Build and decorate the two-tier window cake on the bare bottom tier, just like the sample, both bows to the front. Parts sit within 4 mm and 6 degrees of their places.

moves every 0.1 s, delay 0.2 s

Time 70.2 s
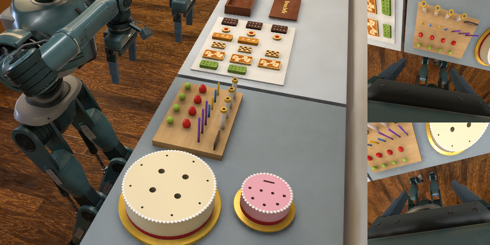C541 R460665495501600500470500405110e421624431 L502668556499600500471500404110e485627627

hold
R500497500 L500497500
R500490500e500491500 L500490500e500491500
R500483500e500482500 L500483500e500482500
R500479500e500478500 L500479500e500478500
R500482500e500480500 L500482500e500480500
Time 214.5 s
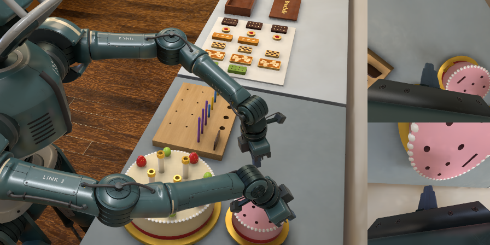C541 R571719408560579514479499598000e468664376 L556721456516599504522500402000e493651502

R474501481500518500500 L505501482500517500500
R473501484500518499500 L503500484500517500500
R477501488501514499500 L501500487500514499500
R484500493501510500500 L500501491500509499500
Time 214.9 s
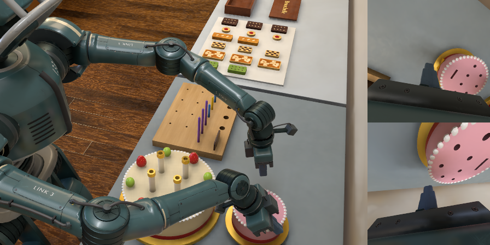C541 R561719397561579497505500600000e465661360 L559722448516599499496500400000e493653494

R492500497 L500500496500505500500
L500500499
R499501500500501500500
hold
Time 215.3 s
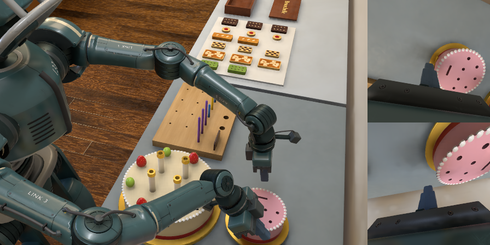C541 R554719394561579488521499598000e463661355 L559722444516599497480500402000e492654491

hold
R501500500
hold
hold
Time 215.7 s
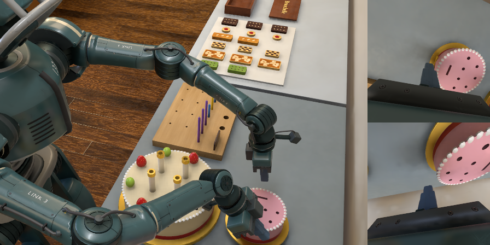C541 R554720394561579488521499598000e463661355 L559722444516599497480500402000e492654490

hold
R500499499499499501500 L501500501
R501499499 L501499502
R501499499499499500500
hold
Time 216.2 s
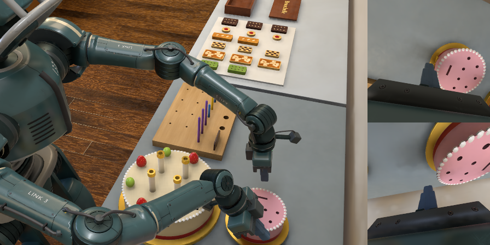C541 R554719394560579488521499598000e463661355 L560722444516599497480500402000e492654491

R500500500 L500500500
hold
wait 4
R500509502 L500510499
R500520503 L499520497
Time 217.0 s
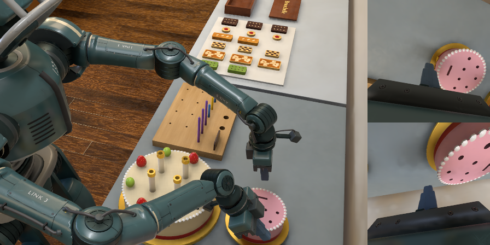C541 R554719393560579487520500598000e463660355 L560721444516599497480500402000e492654491

R501529503 L499528497
R501530503500501500500 L500530497
R501524505 L499525495
R501516507 L498516493500500499500
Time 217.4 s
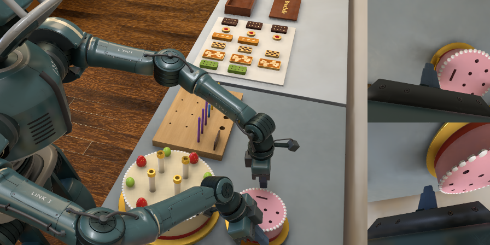C541 R554728394560579487520500598000e463664358 L559730443516599497480500402000e492658488

R501507508 L498507492
R500502509500499500500 L498502491500501500500
R501499508501498499500 L498500492499501500500
R501498510 L496500490
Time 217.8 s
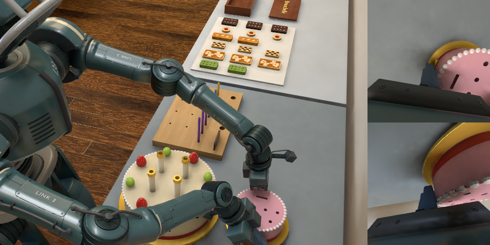C541 R555734397560579487521500598000e464669362 L559737441516599497480500402000e490663484

R501498512 L495499489498501501500
R501498513502498500500 L495499488498502501500
hold
R500498513 L495499487
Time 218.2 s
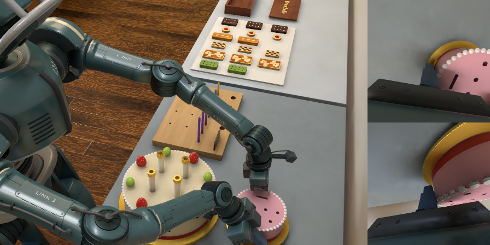C541 R555734397560579488520500598000e464669362 L559737441516599496480500402000e490663483

hold
hold
R501490513501496499500 L493491489499499500500
R501480514501494499500 L489481490499497500500
R501466515501490499500 L485468492498493500500
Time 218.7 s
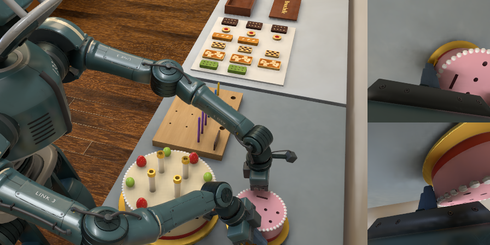C541 R555734398560579488520499598000e464669362 L559737440516599496480500402000e490663483

R500458517501488500500 L481459494498491501500
R500453517501487500500e500475490 L479453494499490501500
R500452517502486500500e499475490 L478452494499489500500
R500452518502484499500e499476491 L477451494499487500500
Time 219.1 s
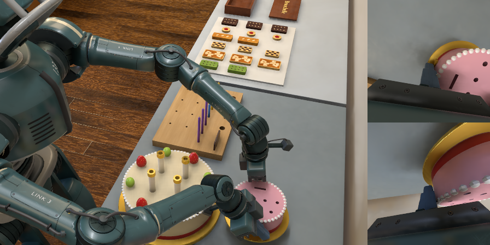C541 R555723398561579495509500600000e463663357 L555725442517599498491500400000e493655493

R498453519501484499500 L476452495499487500500
R495455521501483500500 L474455495499486501500
R493458522501482500500 L471458496498485501500
R490465523501482499500 L468465496498484500500
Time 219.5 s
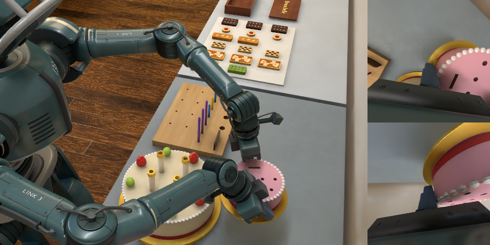C541 R555704401561579507489500599000e462653352 L546706443518598502510500401000e493642502

R488471524501482499500 L467471497499484500500
R485479525501482500500 L466478497499484500500e495480506
R483484526501482500500 L466484498499484500500
R480490526501482500500 L465489498499484500500
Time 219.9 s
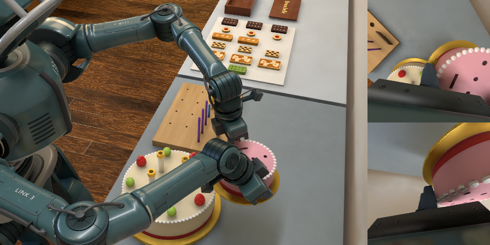C541 R552690406558579522465500594000e461648349 L534692444517598506534500406000e491633508

R479494526501482500500 L465493498499483500500
R477497527501482500500 L465496498499483500500
R476498527501482500500 L465497498499483500500
R474499526501482500500 L466497497499483500500
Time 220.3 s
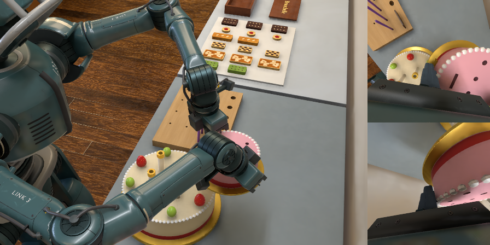C541 R546686412550579535443500582000e459648347 L519688446515598510556500417000e489627511

R473499526501482500500 L466497497499483500500
R473499526501483500500 L467498497499483500500
R472499526501483501500 L468498497499483500500e497489495
R471499526501482501500 L470498496499483500500e498491493
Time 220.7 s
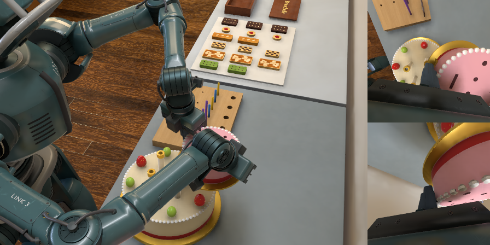C541 R537686420540579546425500566000e459650345 L503688446512598513575499434000e488625512

R470499525500482501500 L470498496499483499500e498492493
R469499525500482500500 L471498496499483499500
R468500525500482500500 L472498497500483500500
R468500524501483501500 L474499496500483500500
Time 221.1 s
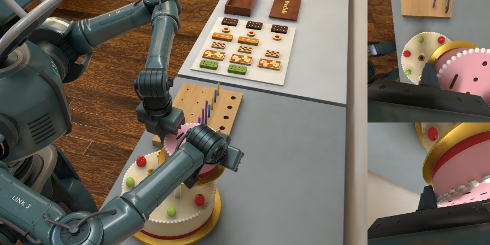C541 R527686429528579555411499546000e459652346 L488688445509598516589499454000e487621510

R470502522501484501500 L477500496500484499500
R476508517500488501500 L485506496499489499500
R483513511500493501500 L494511497499494499500
R489510507 L501508498
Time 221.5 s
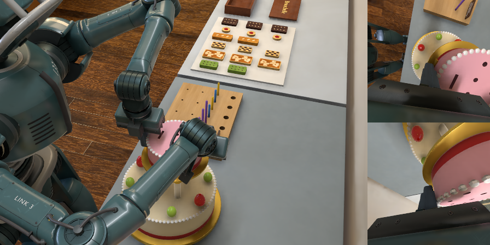C541 R517687437514579560403499524000e460654348 L476688444505598518597499477000e487619506

R492503505500498501500 L504502499
hold
hold
R494500503
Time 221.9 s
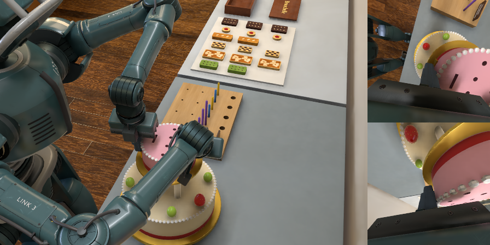C541 R514690439510579560402499518000e460656349 L473692444504598518598499481000e488620504

hold
hold
L506498499
R494499503
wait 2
R493501502500500500500 L505500499
R492502501500501500500 L505501498500501499500
R492503501 L505501498
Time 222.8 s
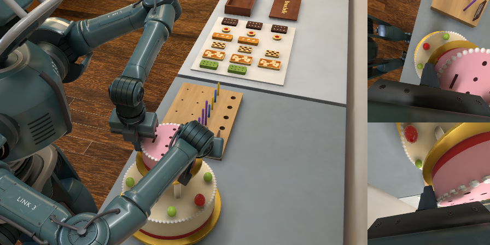C541 R514690439510579560402499518000e460656349 L473692444504598518598499481000e488620504

R493503502 L505502498
R493505503 L506504499
R493507503 L506505499
R493507503 L506505499
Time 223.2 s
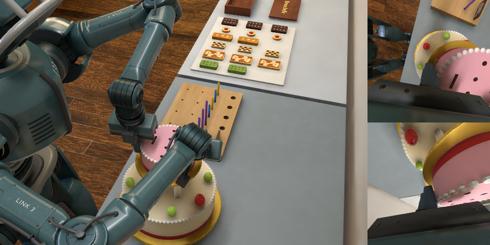C541 R514691438512579560402499520000e460657348 L472693444504598518598499480000e488621504

R493506504500499501500 L506504499
R494505504 L506503499
R494504504 L506503499
R493503503
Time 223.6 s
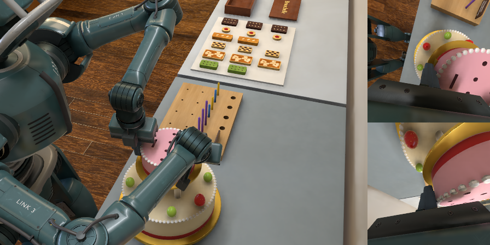C541 R514694438511579560402499520000e459658348 L472696444504598518598500480000e488622503

R493501503
hold
hold
R496500501500500500500 L503499500500500500500
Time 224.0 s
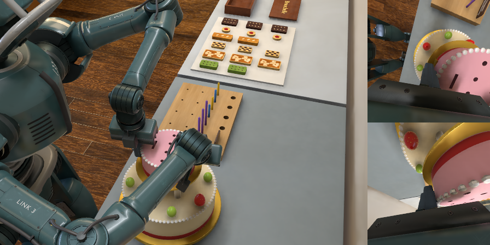C541 R514695438511579560402499520000e459659348 L472697444504598518598499480000e489623503

R499498499500501499500 L501499500500500501500
R502498499e500495499 L499499500
R503495499 L497496500
R504486498 L495487501
R504476498500500499540 L495477501
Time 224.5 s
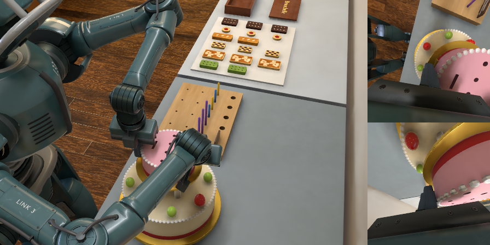C541 R514695438512579560402500520000e459658347 L472697444503598518598500480000e489623503

R505465498500500499540 L495465502e491480506
R504459495500500500540 L496459505501501500526
R493462482500500500540 L504464517501504500500
R480472467500500500539 L514475531502507500500
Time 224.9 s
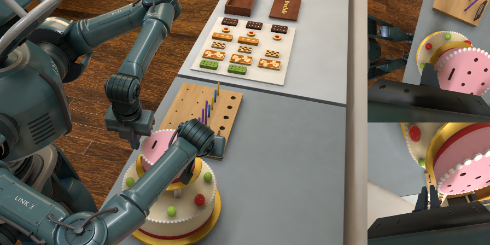C541 R516685437513579560402501520012e460653348 L470687444504598518598500480000e487618505

R473480458 L522493541502509499500
R470484455 L527508545502510499500
R469487455 L530516547503511499500e491517547
R468487455 L530517547503511498500
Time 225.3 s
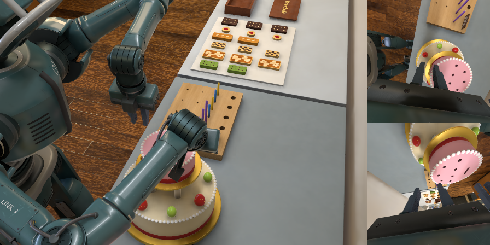C541 R509672425513579560402501521048e453648338 L475677456506598519596500471026e483615518

R468487455500499501500 L529516547503510498500
R468487455 L529516546502510498500
R469487454 L530516546502511498500
R468487454e456496479 L530516547503511498500
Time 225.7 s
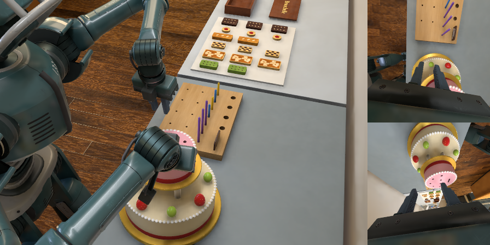C541 R496666405513579560402501520060e437647323 L487684476511597521590499457026e478624539

R468489454e455496482 L530516547503511498500
R470492455e454498485 L530516546502511498500
R475496461 L530516546502510498500
R481499470 L530515546503510498500e476513521
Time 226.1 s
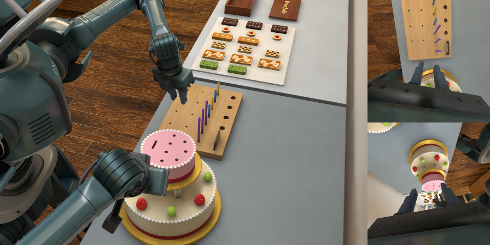C541 R483661386513579560402501520060e418646314 L500691496516596521582499443026e467633555

R490500483 L531515547503511498500e478512517
L531516546503511498500e480510514
L530516546502511498500
R500500500 L530516545502511498500
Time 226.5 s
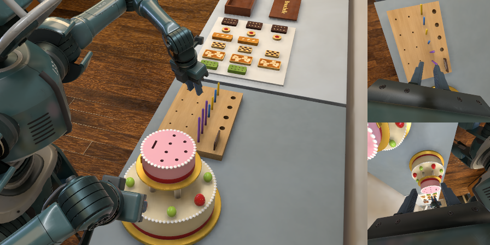C541 R474659373513579560402501520060e405646310 L512697516521595521572499431026e457640564

L526523542502510499500
L522530535502508499500
L515532522501505499500
L507530509
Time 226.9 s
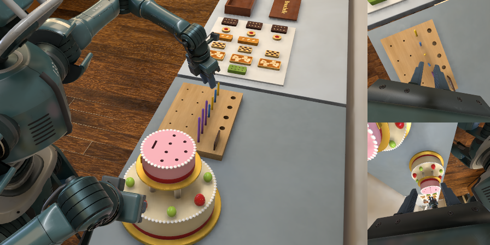C541 R474659373512579560402500520060e405647310 L524706535526594520560500420026e450644568

L502519501501501499500
hold
hold
hold
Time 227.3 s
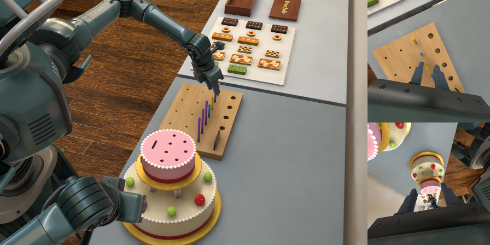C541 R474660373512579560402500520060e405647310 L528718542528594520557501418026e451646568

hold
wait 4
L499507499
L499515499
L499523499
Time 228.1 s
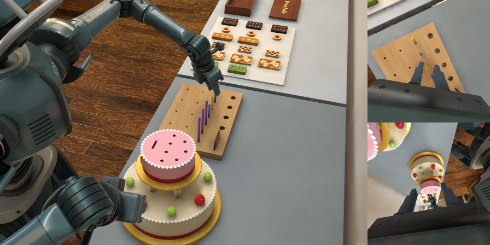C541 R474660373512579560402500520060e405647310 L528718541528594520556501417026e451646568

L499527499499500500500e507501496
L499524499
L500516500
L500508500
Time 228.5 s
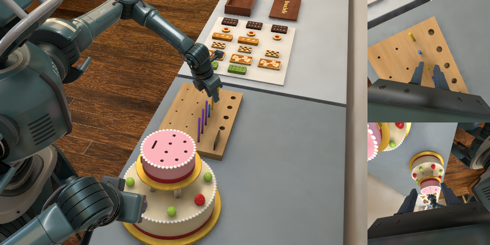C541 R474659373512579560402500520060e405647310 L528726541528594520557500418026e453647567

hold
hold
L500500500500500500480
hold
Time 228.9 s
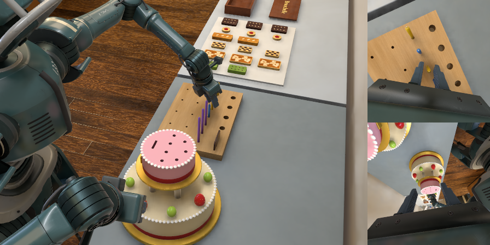C541 R474660373512579560402500520060e405646310 L528731541528594520557500418026e455648566

hold
hold
hold
hold
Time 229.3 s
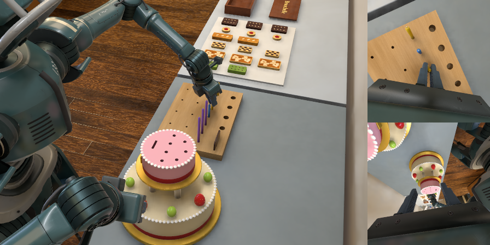C541 R474660373512579560402500520060e405646310 L528731541528594520557500418008e455648566

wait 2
L500491500
L500482500
L500473500
L500466499
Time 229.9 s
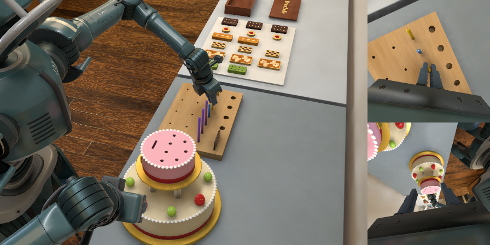C541 R474660373512579560402500520060e405646310 L528728541528594520557500418008e454648566

L498458494500501500500
L496452489500503500500
L494451482500505500500
L492454475500507500500
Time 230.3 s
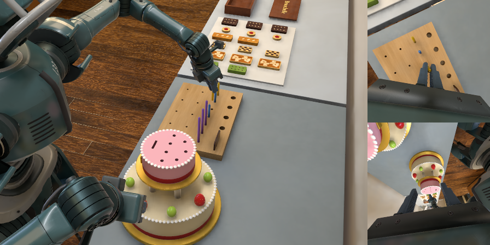C541 R474660373512579560402500520060e405646310 L527713539529594519556500417008e451646568

L489460467501509500500
L487466460501511500500e509487494
L485473455500512500500e511484492
L484479453500513501500e514485490
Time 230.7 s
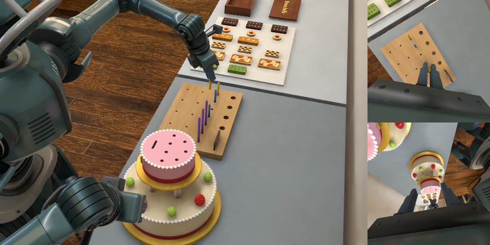C541 R474660373512579560402500520060e405646310 L523694527531594516545500411008e450643568

L484483452500513501500
L484484450499513500500
L483485449499514500500
L483485449500514500500
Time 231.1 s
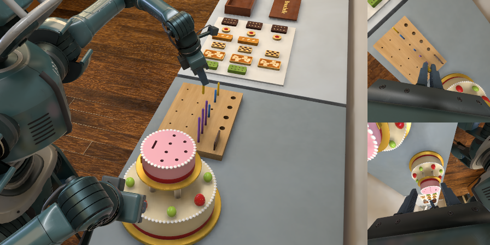C541 R474660373512579560402500520060e405647310 L517684507534594510527500404008e456636564

L483485449500514500500
L483485450499514500500e520479474
L483485450499514500500
L483484450500514500500
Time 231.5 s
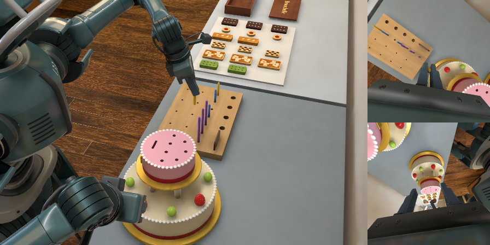C541 R474660373512579560402500520060e405646310 L509678485535594503507500400008e466630555

L483484450500514500500
L483485450500513500500
L482485450499513500500e514482462
L482485450499514500500e511482461
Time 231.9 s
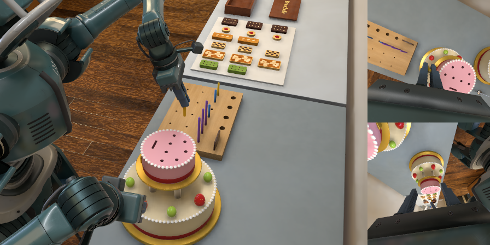C541 R474660373512579560402500520060e405646310 L502671463535594496486501401008e474621542

L482484450500514500500
L483486450500514500500
L483494452499513500500
L484505456499512500500
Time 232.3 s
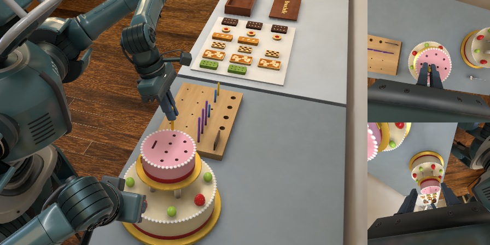C541 R474660373512579560402500520060e405646310 L495664441534594489466501406008e480614524

L490517471499508500500
L496523488500504500500e505506489
L499517498
hold
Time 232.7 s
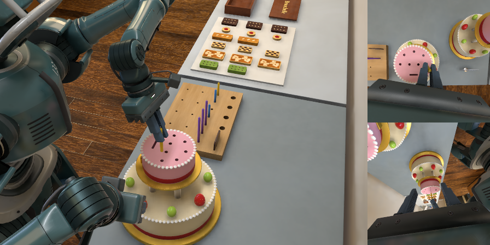C541 R474660372512579560402500520060e405646310 L490668426531593483453500412008e484613509

hold
hold
hold
hold
hold
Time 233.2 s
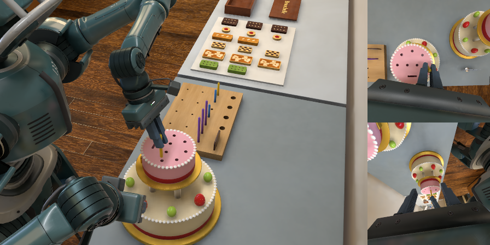C541 R474660373512579560402500520060e405646310 L489671426531593483453500412008e484614508

L501501501
L501503501
L500506501
L500506501
L501506500
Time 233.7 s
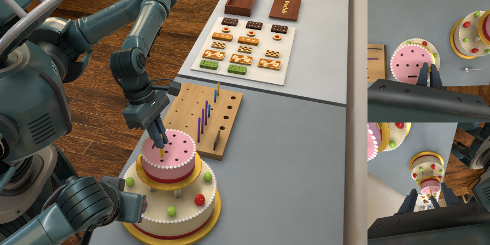C541 R474660373512579560402500520060e405646310 L490671426531593483453500412008e484614508

L501506500
L500506500
L499506500
L499506500
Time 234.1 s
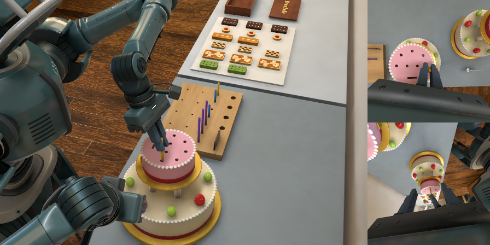C541 R474660373512579560402500520060e405646310 L490674426531593483453500412008e485615508

L500505500
L500505500
L500506500
L500506500
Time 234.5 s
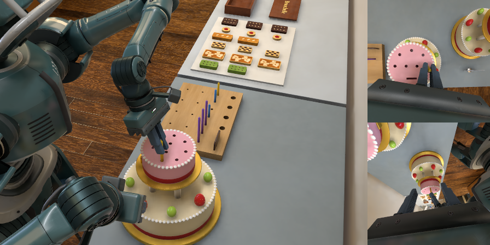C541 R474660373512579560402500520060e405646310 L490676426531593483453500412008e486616508

L500505500
L500503500
hold
hold
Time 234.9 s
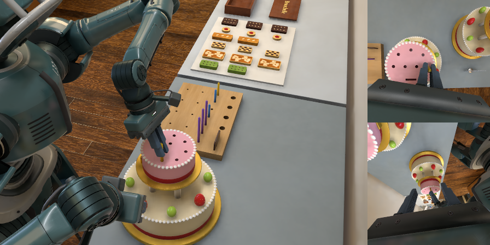C541 R474660373512579560402500520060e405646310 L490679426531593483453500412008e486618508

L500500500500500500509
hold
hold
hold
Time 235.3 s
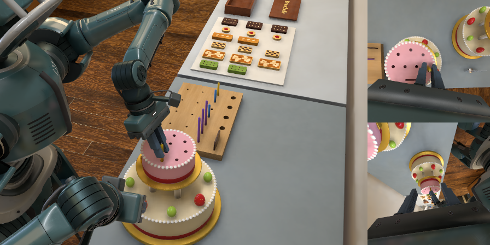C541 R474660373512579560402500520060e405646310 L490679426531593483453500412016e486618508

L500498500500500500506
L500490500
L500479500
L500467500
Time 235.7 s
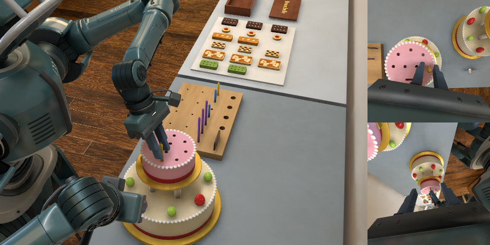C541 R474660373512579560402500520060e405646310 L490678426531594483453500412023e486618508

L501462503500500500504
L506471515
L511485529500499500500e492497530
L515502540500498500500
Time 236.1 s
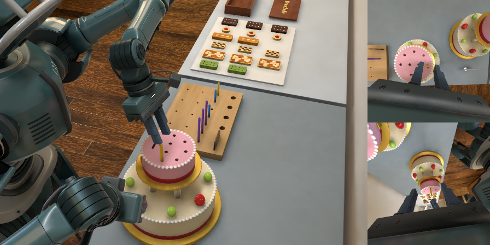C541 R474660372512579560402500520060e405646310 L490664427531593483452500412027e484613509

L516513546500498500500
L516519547500498500500
L517519547501498500500
L517519547501498500500
